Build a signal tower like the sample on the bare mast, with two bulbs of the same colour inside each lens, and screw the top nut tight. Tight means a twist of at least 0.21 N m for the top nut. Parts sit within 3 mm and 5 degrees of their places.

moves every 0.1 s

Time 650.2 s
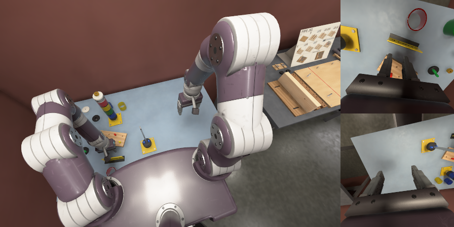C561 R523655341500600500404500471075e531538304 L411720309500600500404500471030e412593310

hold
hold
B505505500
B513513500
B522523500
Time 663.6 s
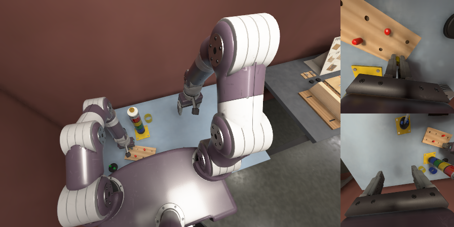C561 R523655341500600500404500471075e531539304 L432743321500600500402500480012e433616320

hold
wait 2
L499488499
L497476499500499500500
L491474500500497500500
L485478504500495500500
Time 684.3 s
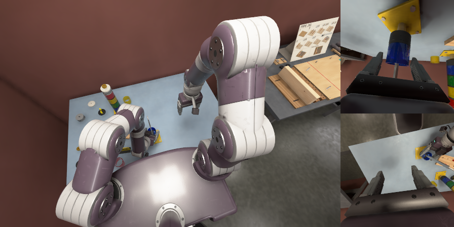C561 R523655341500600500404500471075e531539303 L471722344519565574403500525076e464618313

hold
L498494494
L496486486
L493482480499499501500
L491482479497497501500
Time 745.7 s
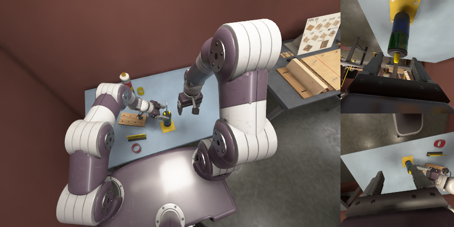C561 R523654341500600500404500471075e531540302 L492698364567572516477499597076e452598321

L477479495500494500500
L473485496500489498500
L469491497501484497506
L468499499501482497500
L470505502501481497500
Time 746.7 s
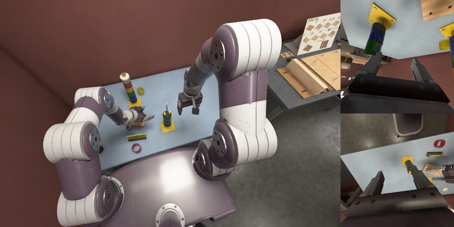C561 R523654341500600500404500471075e531540302 L465701368549567555426500567082e439596316

L479515509501480500500
L480515509500480501500
L481516509499480501500
L482515510500481501500
L483514508500482501500
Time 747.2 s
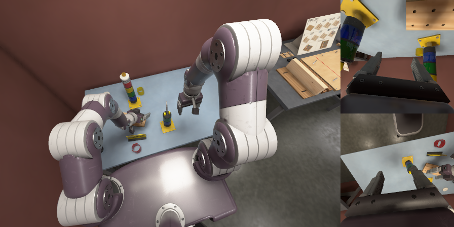C561 R523654341500600500404500471075e531540302 L454710373528568568407500537082e440604316

Re499500501 L487510506499486501500e507511496
L492507503499490501500e506508497
hold
hold
L500499500
hold
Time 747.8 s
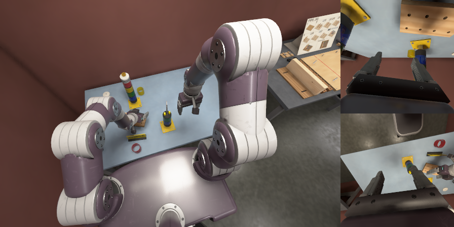C561 R523654341500600500404500471075e531539302 L451713375519569570403500526082e442607315

hold
B505496500
B513489500
B523481500
B532474500
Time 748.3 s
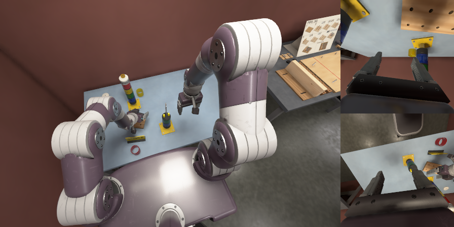C561 R524654342500600501404501471075e532540304 L452712376519568571403500526082e443607317

B540468499
B545463499
B549460500
B551458500
B550458499
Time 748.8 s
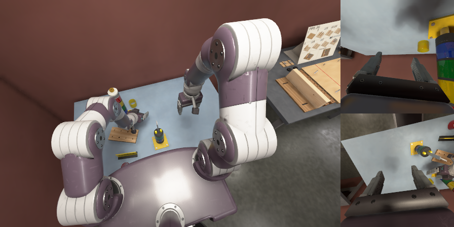C561 R523654341500600500404500471075e531540302 L451713375519569570403500526082e442607315

B548460499
B545464500
B540468500
B531474499
B523481499
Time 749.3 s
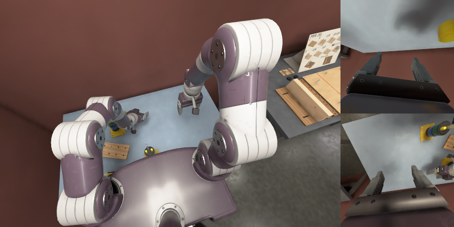C561 R523655340500600500404500471075e531539299 L451713374519569570404499526082e442607313

B514489500
hold
hold
hold
hold
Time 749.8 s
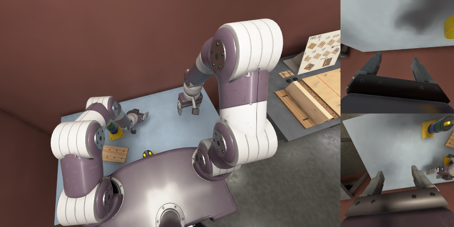C561 R524654341500600500404500471075e532539302 L451712375519568570403500526082e443607315

hold
hold
hold
hold
L491502501501494500500
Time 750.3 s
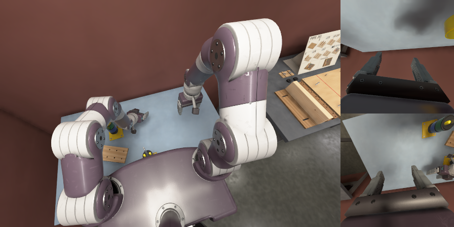C561 R523654341500600500404500471075e531539301 L451713375519569570403499526082e442607314

L482505505501489500500
L478506508501484499500
L478506509501482500500
L479505509502481500500
L480505507502480500500
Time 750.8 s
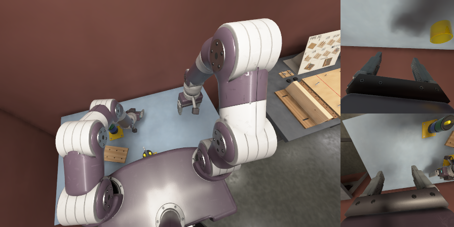C561 R523654341500600500404500471075e531539302 L441716379500567574400500499082e443612315

L480504507501480501500
L480505506501480501500
L480507505501480501500
L479507504501480501500
L478508502501480501500
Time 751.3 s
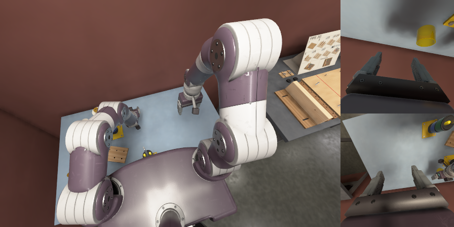C561 R523654341500600500404500471075e531539302 L430720383473566571407500464082e447618317

L477510500501481501500
L474511497501481501500
L471512494501480501500
L469514491501481500500
L469513489500484500500
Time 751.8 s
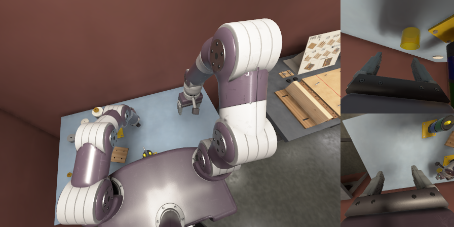C561 R523654341500600500404500471075e531539302 L416726382450564558424500434082e446627318

L475509490500489500500
L483505493500493500500
L491502496
hold
hold
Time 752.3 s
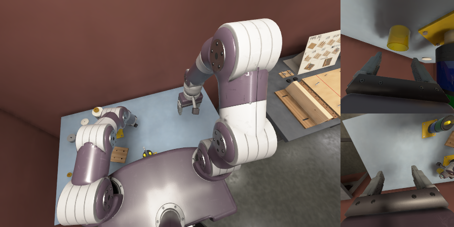C561 R523654341500600500404500471075e531539302 L408730379444565552432500426082e443631318

hold
hold
L502508499
L504516500
L503519500
L502517500
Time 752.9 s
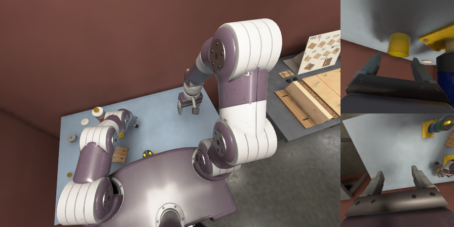C561 R523654341500600500404500471075e531539302 L409735380443564551433500426082e444637317

L501514499
L500509499
L500504499
L500500499
hold
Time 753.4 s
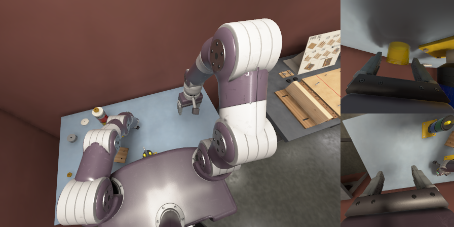C561 R523654341500600500404500471075e531539302 L409740380444564552432500426082e444642316

L500499499500500500460
L500499499500499500460
L500499499500500500460
L500499499500500500490
L500499499500500500490
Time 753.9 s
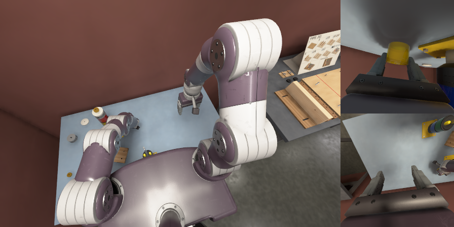C561 R523654341500600500404500471075e531539302 L409740380444565551433500426056e444642316

L500499499500500500490
hold
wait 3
L502490499501502500500
L507479500501504500500
L516467502500507500500
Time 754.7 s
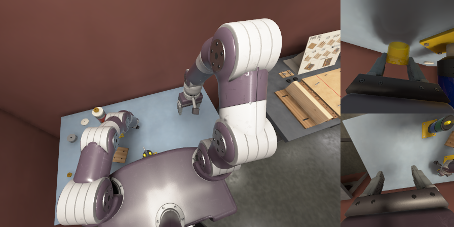C561 R524654341500600500404500471075e531539302 L411734380446564554430501429056e445638317

L525460502500509500500
L531457501500511500500
L533455500500512501500
L533454500500513501500
L533454499499513500500
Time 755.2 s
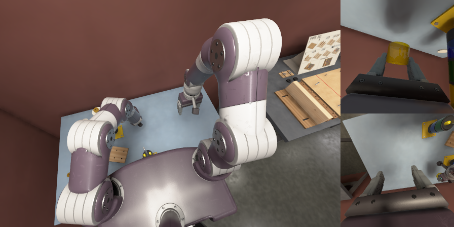C561 R523654341500600500404500471075e531539302 L428711380458564565416500446056e451613318

L532454498499513500500
L530454497500514500500
L527456497500514500500
L523462496500513500500
L516473497500510500500
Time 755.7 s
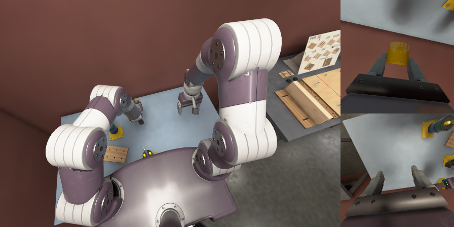C561 R523654341500600500404500471075e531539302 L442690378475564572406499467056e455590312

L510483498500506500500
L505491500
L502496499500501500500
hold
hold
hold
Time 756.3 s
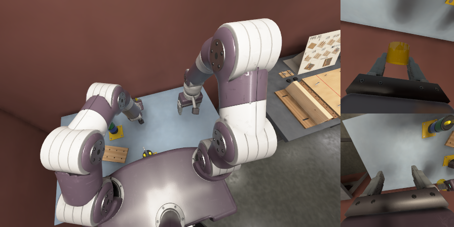C561 R523654341500600500404500471075e531539302 L444687378477564573404499471056e455585311

B494502500
B485507500
B474512500
B463516499
B453520499
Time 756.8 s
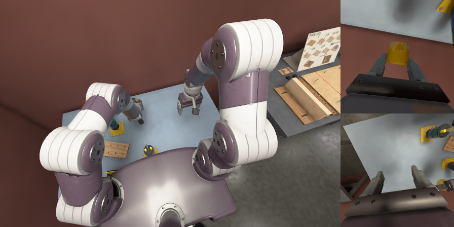C561 R523654339500600500404500471075e531539299 L444687376477565573404499471056e455585308

B447523499
B442525499
B440527499
B439527499
B440526499
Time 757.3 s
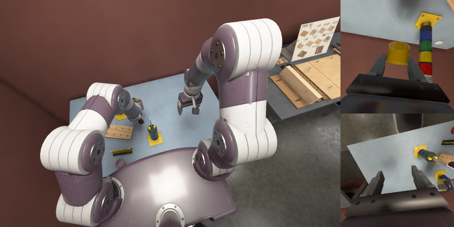C561 R523654341500600500404500471075e531539302 L444687378477564573404499471056e455585310

B444524500
B450522500
L500500501 B458519499
B467515499
B478510500
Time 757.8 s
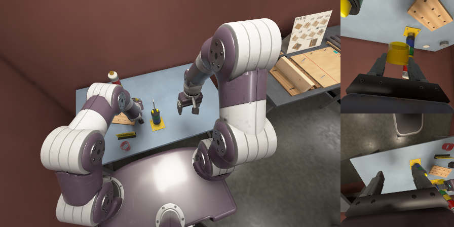C561 R523654342500600500404500471075e531540304 L444686379477564573404500471056e455586313

B489505500
hold
hold
hold
hold
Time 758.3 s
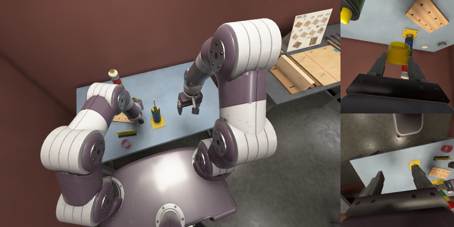C561 R523654341500600500404500471075e531539301 L444687378477565573404499471056e455586310

hold
hold
hold
hold
hold
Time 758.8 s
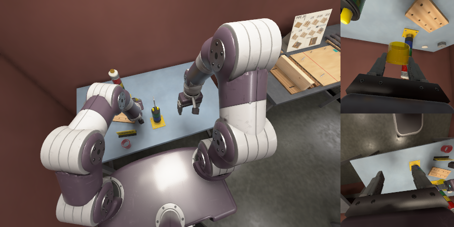C561 R523654341500600500404500471075e531540302 L444687378477564573404499471056e455586311

hold
L506487498500503500500
L513474498500506500500
L517462499500509499500
L519454500500511499500
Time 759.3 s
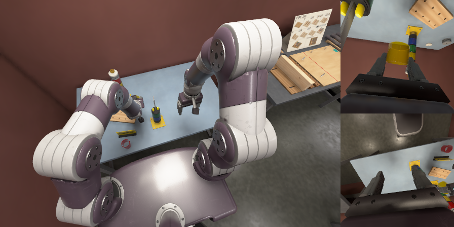C561 R523654341500600500404500471075e531539302 L448678378483564575402500478056e455577307

L521450499500513500500
L524450499500514500500
L528453498500515500500
L533456496500516500500
L538466495500517500500
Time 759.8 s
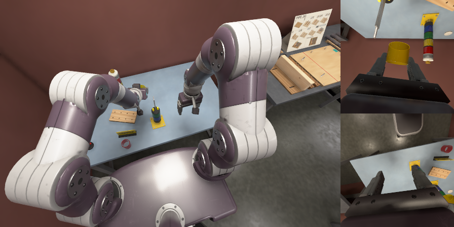C561 R523654341500600500404500471075e531540302 L462653377502564577400499504056e455559294

L540478493500516499500
L535494493500512499500
L526509494500508500500
L515526497500505500500
L505538498
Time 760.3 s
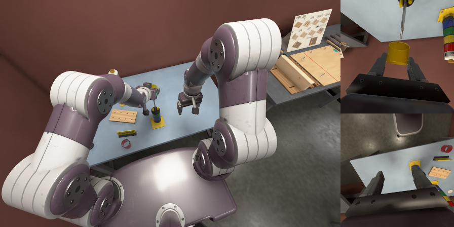C561 R523654341500600500404500471075e531540302 L477653375517565574403499522056e458559294

L500546498
L499550498
L499549498
L499544497
L499532497
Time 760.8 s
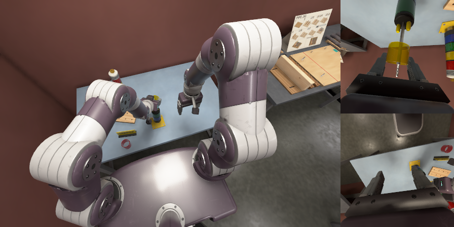C561 R523654341500600500404500471075e531539302 L478678375517565574403500523056e461578305

L499520498
L499509498
hold
hold
hold
hold
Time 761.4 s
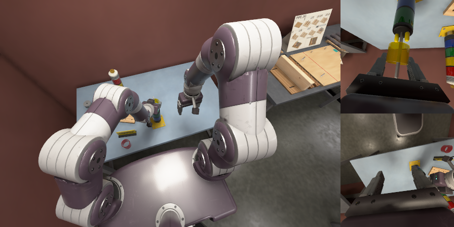C561 R523654341500600500404500471075e531539302 L478684375517565574403500523056e462583307

L498509498
L497519497
L497522497
L498520498
L499515498
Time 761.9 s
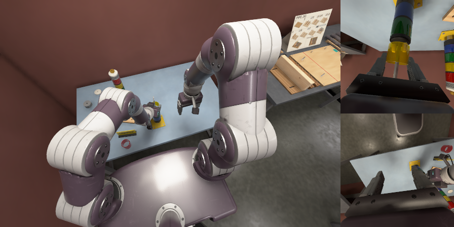C561 R523654341500600500404500471075e531539302 L477693374517565574403500523056e462590309

L500509498
L500504498
hold
hold
hold
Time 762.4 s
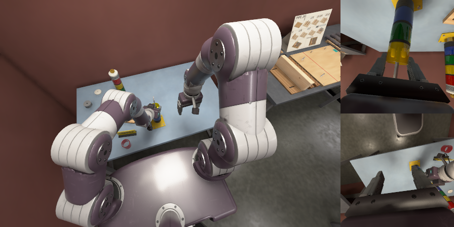C561 R523654341500600500404500471075e531540302 L477695375517564575403500523056e462593310

hold
L499501498500500500520
hold
hold
hold
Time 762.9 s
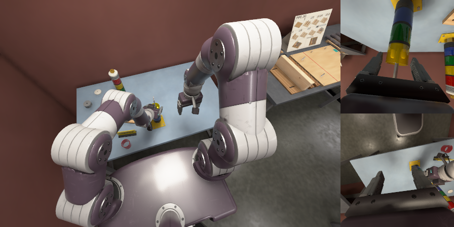C561 R523654341500600500404500471075e531540302 L477696374517564574403500523076e462593310

L499494494
L496485484
L491481476499498500500
L485483472499495500500
L474490472498492501506
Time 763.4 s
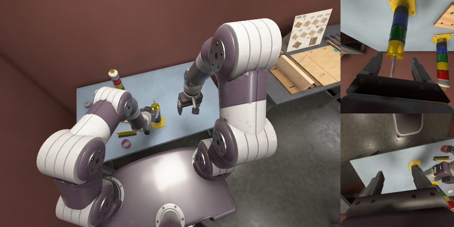C561 R523654341500600500404500471075e531539302 L472689364514565574402500518076e461585306

L459499472496490501500
L449507475496489501500
L444512478496488500500
L443515481497488500500
L444517483497489500500
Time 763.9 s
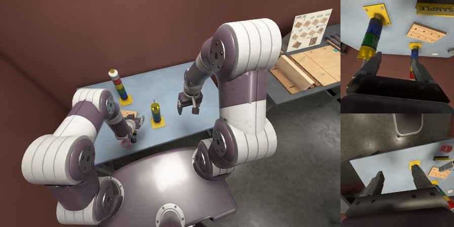C561 R523654341500600500404500471075e531540302 L445694353500570571400500499082e448584305

L444519484498489501500
L444519484498488501500
L444520485498488500500
L445520485498489500500
L445521485499489500500
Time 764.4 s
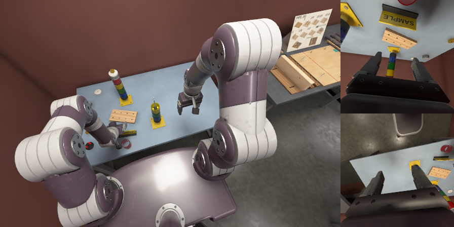C561 R523654341500600500404500471075e531539302 L416705346487573567402501480082e428593304

L446521485499489501500
L446522484499489501500
L447523484499490500500
L447523483499490500500
L447522483499490501500
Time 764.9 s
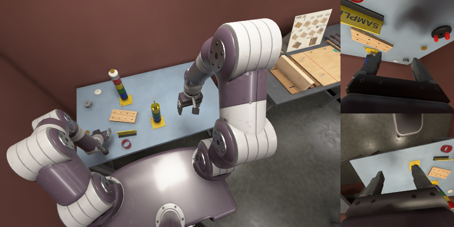C561 R524654341500600500404500471075e532539302 L389717338475574563407500463082e409605298

L448523482500490501500
L449524482500491500500
L450523482500492500500
L453522482500492501500
L462518484500493501500
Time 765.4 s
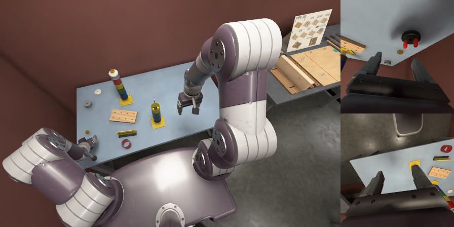C561 R524654341500600500404500471075e532539302 L363730330466573559413501450082e395618288

L474512488500495501500
L485506493
L494501497
hold
hold
hold
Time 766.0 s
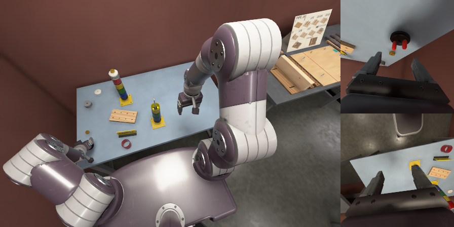C561 R524654341500600500404500471075e532539302 L357732327464573558415500447082e391623285

hold
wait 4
L501510500
L501520500
L501525500
L501523500
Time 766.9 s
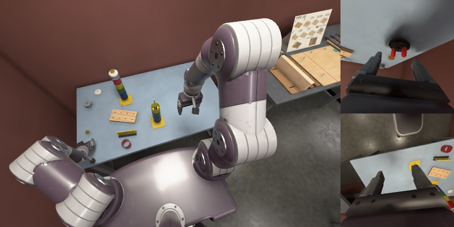C561 R524654341500600500404500471075e532539302 L357739328464573558415500447082e392630285

L502518499
L502511499
L501505499
L501501499
hold
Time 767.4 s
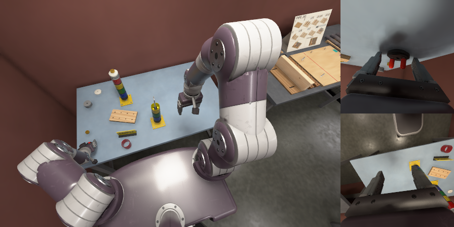C561 R524654341500600500404500471075e532539302 L357745328464573558415500447082e393636284

L501499499500499500460
L500499500500499500460
L501499500500500500460
L501499499500500500490
L501499499500500500490
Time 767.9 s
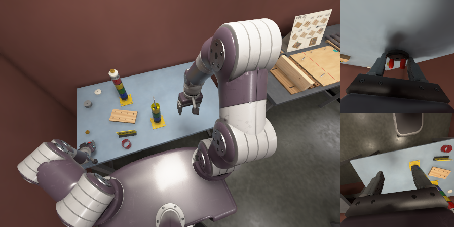C561 R524654341500600500404500471075e532539302 L357745328464573558415500447056e393636284

L501499499500500500490
hold
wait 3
L504489501500502500500
L508478503500504500500
L518468509500507500500
